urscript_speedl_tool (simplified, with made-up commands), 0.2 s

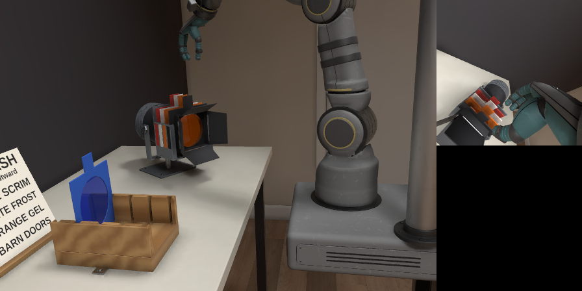R -76 50 1144, 0 100 0, -67 0 75, 40, tips 13 13 104, 17 65 105, 3 66 105. Base. Camera 413, -2 26 97, 100 6 0

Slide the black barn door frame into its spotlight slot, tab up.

halt
